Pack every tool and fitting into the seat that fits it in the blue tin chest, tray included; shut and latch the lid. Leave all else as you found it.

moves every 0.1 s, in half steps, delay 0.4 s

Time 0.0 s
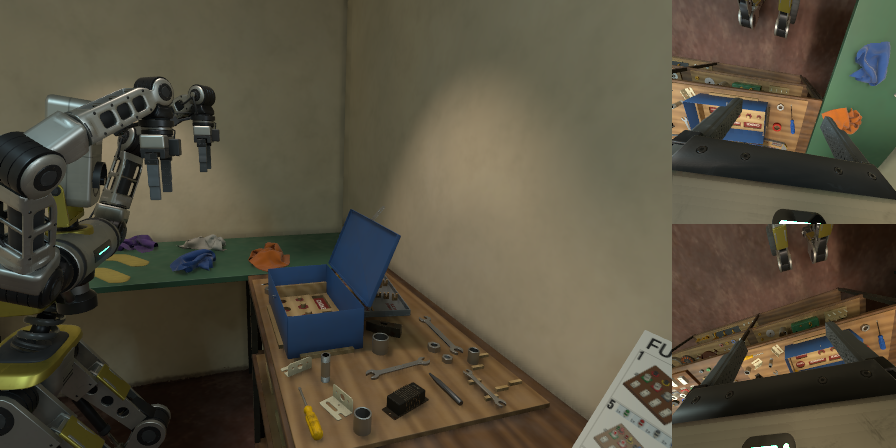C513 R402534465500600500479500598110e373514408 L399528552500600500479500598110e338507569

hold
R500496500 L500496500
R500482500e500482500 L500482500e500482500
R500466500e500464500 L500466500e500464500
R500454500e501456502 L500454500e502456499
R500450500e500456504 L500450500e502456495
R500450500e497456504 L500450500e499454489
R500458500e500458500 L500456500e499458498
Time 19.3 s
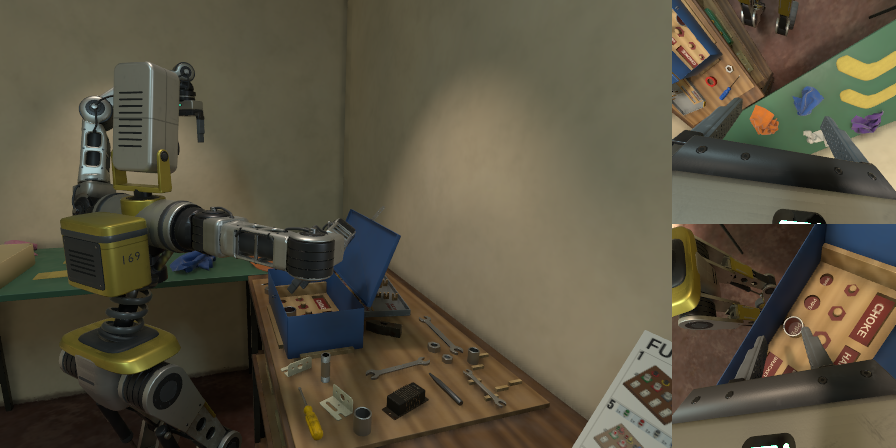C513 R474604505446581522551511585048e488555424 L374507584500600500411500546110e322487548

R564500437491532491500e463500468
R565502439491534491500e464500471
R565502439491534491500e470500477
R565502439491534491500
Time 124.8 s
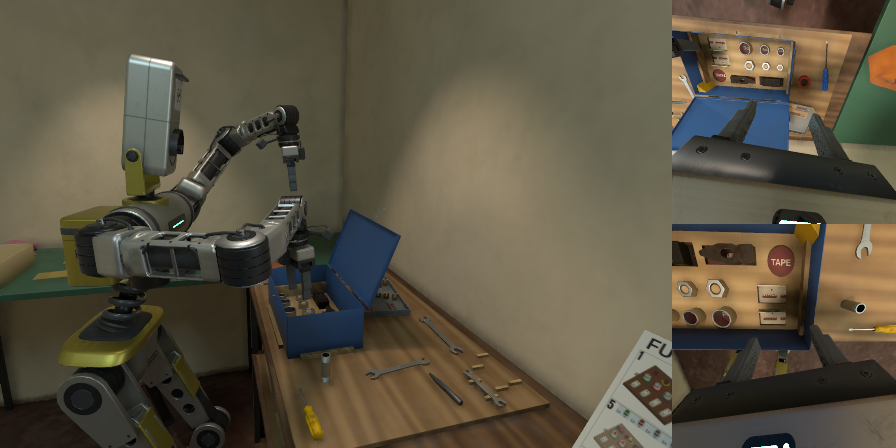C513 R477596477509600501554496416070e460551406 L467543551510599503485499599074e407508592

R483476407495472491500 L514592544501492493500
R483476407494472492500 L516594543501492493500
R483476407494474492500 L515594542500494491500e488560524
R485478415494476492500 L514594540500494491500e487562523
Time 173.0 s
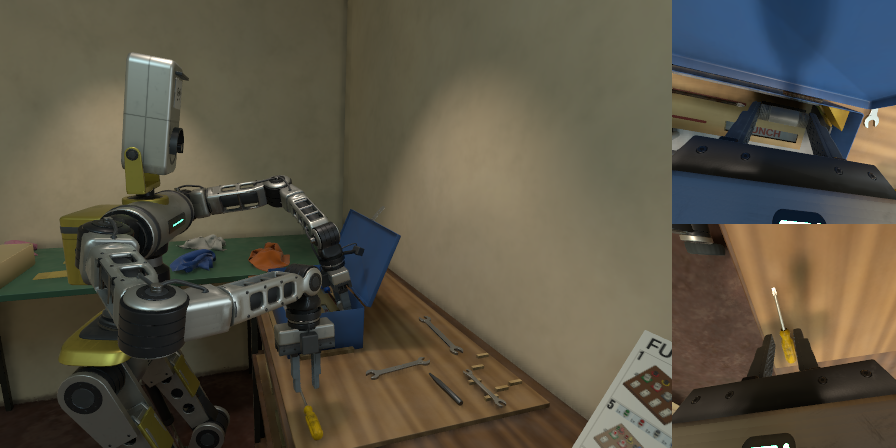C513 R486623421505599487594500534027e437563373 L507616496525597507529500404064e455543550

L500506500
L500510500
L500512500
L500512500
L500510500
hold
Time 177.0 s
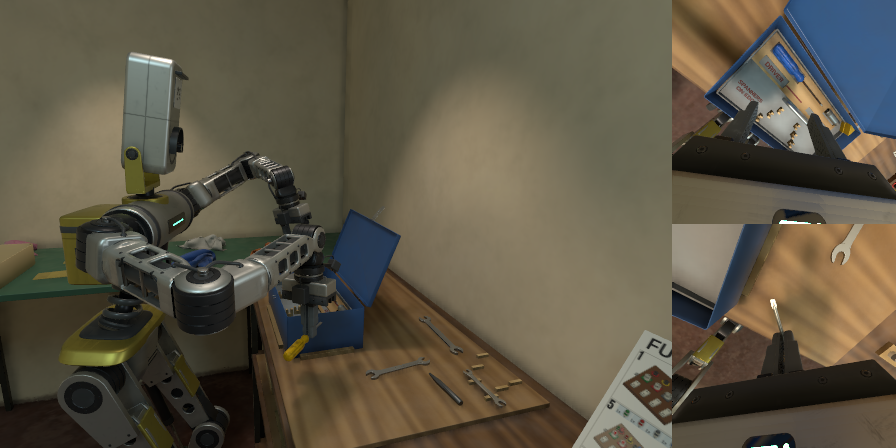C513 R486608447502600494587495452004e451562388 L472582536526596502578480441070e422527597

R502480551503538501500e520466537
R500480552503536501500e516470539 Le502496499
R499480553503536501500
R500482552504538500500
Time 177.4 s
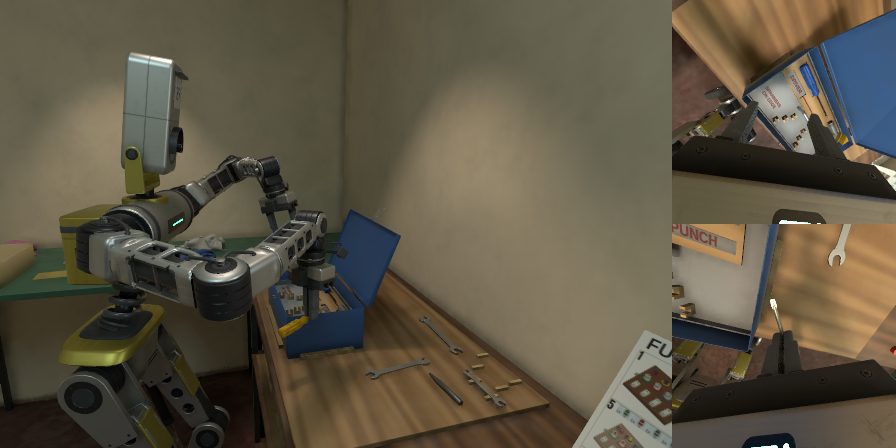C513 R486602458501600497570497429004e455560396 L461577548526596501586477454070e406532607

R500486552504538500500
R500484552503536501500
R499486553503536501500
R499488555503538501500
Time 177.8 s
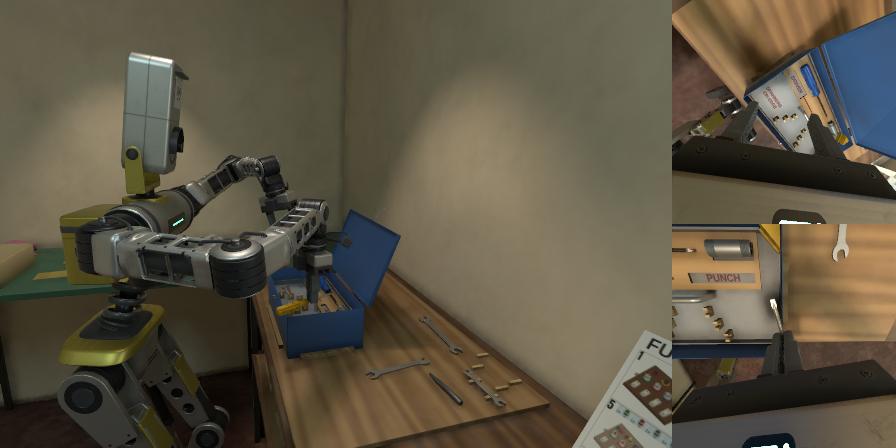C513 R486598470500600498547499412004e459554405 L462577548526597501586478454070e407532606

R499490555503538501500
R499492555503536501500
R499494555504536503500
R499496555504536503500
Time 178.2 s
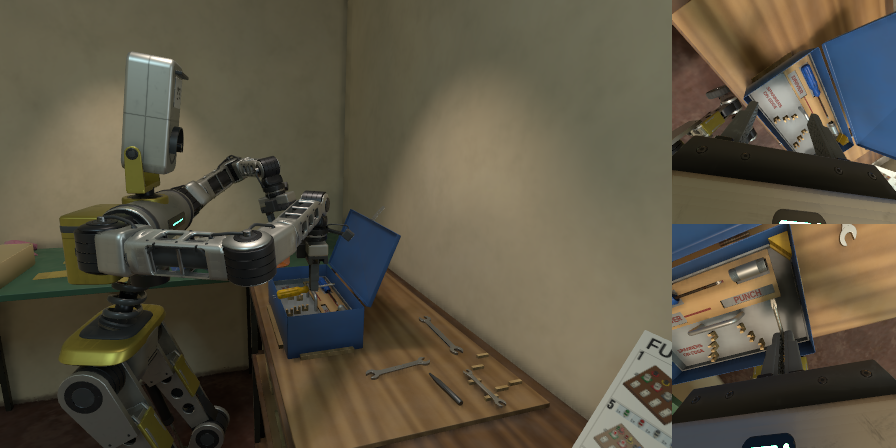C513 R486595481500600501520501402004e462553414 L462577548526597501586478454070e407532606

R499496555504536503500
R499496555503538501500
R499500555503538501500
R499504555504536503500
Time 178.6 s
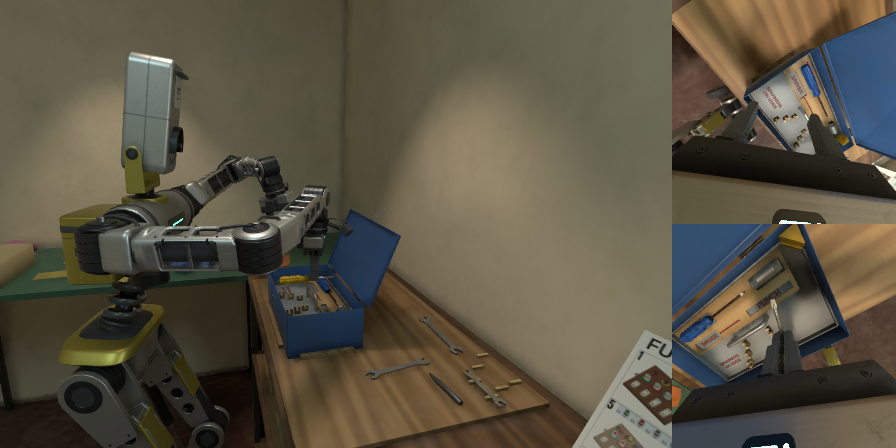C513 R486593495498600504488503401004e463552428 L462577548526597501586478454070e407532606

R499506555503536505500
R499508555502536504500
R499514553502536504500
R499518550504538503500
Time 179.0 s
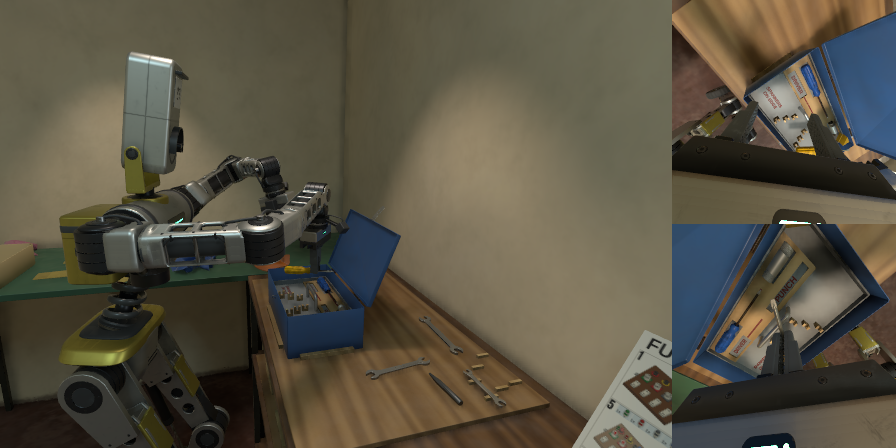C513 R486592506499600506463505407004e463551436 L462577548526597501586478454070e407532606

R500526547504538503500
R499532546502536504500
R498538539503536505500
R498544530503536505500
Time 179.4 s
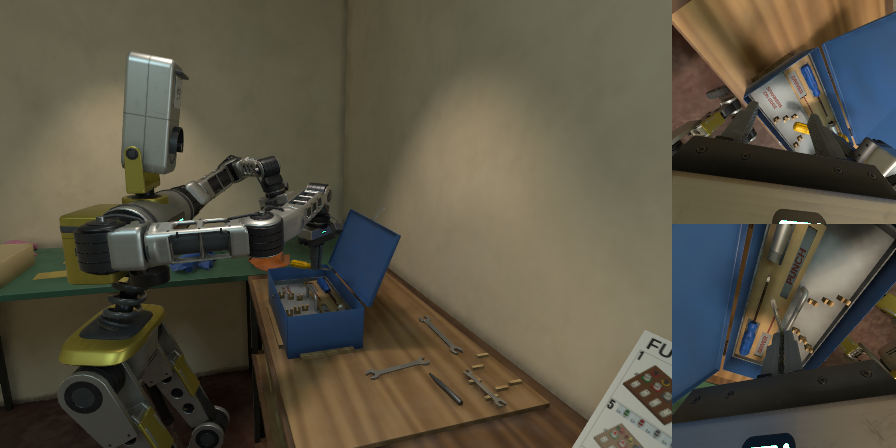C513 R486595519497600508436504424004e460552450 L462577548526597501586478454070e407532606

R500548521503536505500 L500500500
R501550515503536505500
R500550509502530504500
R500546504501522502500
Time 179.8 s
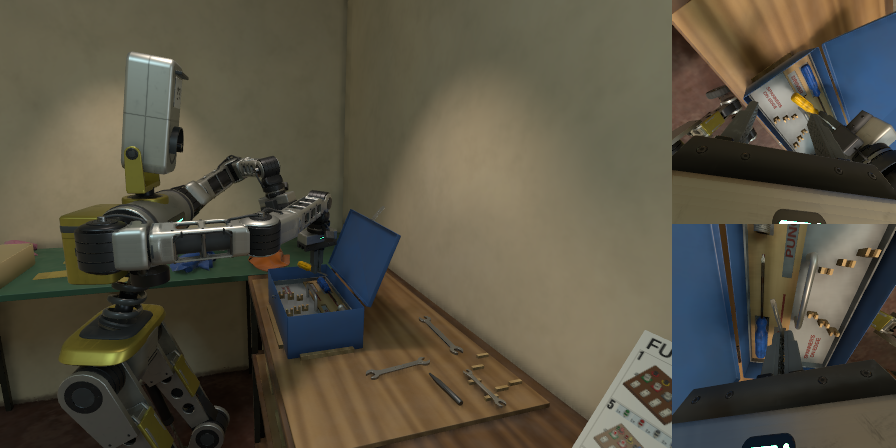C513 R486601528497599510418503442004e458554456 L462577548526597501586478454070e407532606

R500528500501512502500
R500508500
hold
hold
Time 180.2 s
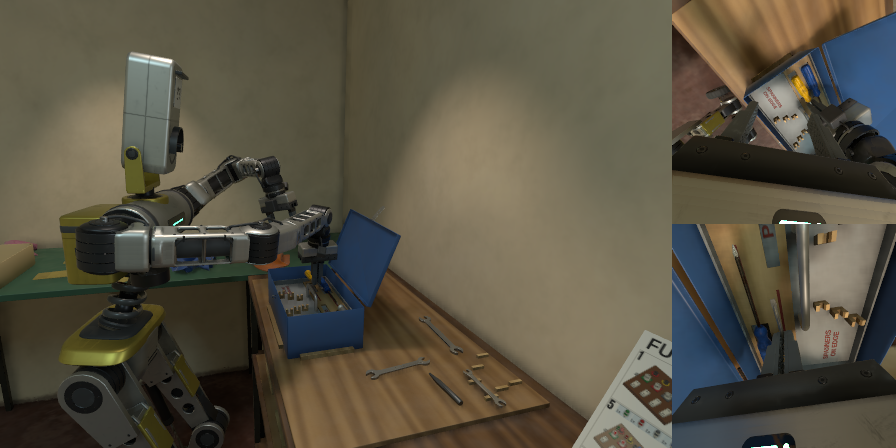C513 R486612531496599513406501465004e456560459 L462577548526597501586478454070e406532607

R499502498
R501504497
R501508497
R500512500
R500512500
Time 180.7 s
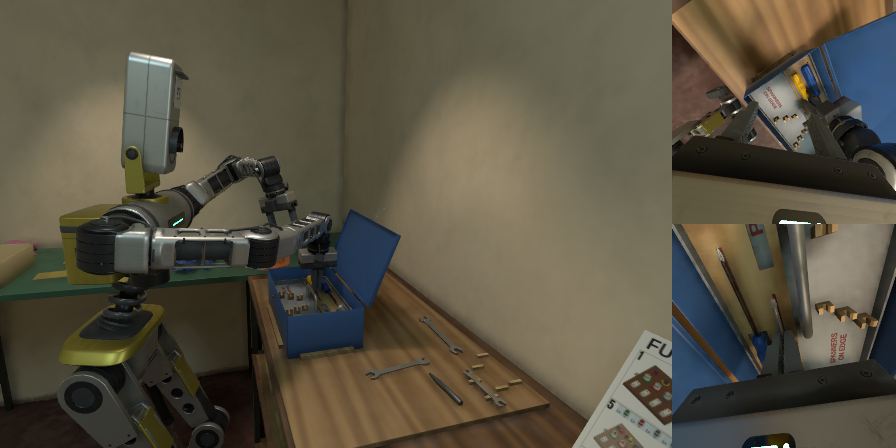C513 R486616531496599513404500470004e456562459 L462577548526597501586478454070e406532607

R500508500
R500504500
R500502500
hold
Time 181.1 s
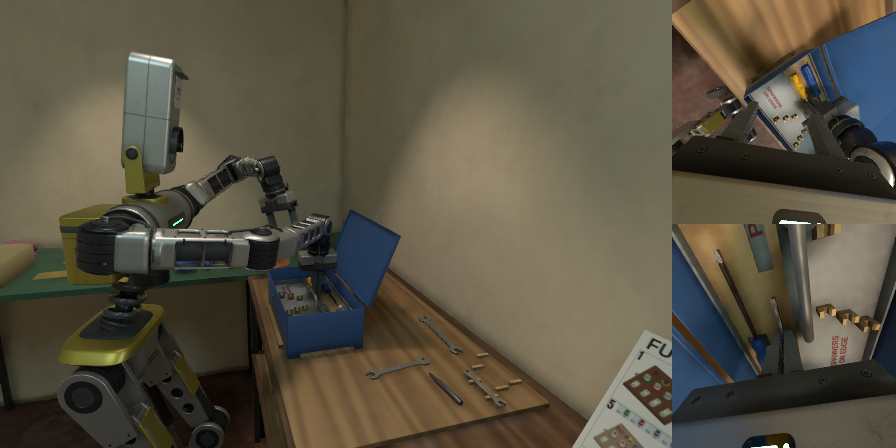C513 R486618531496599513404500470004e456563459 L462577548526597501586478454070e406532607

hold
R500500500500500500510
R500500500500500500509
hold
hold
